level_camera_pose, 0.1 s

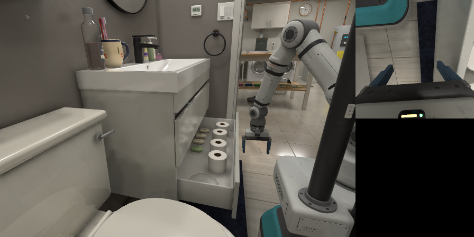R 408 528 892, 6 100 -2, -96 6 26, 110. Camera 969, -1 35 94, 100 2 0
R602632473506600498404506526110

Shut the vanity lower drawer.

R599635474506600499404506527110
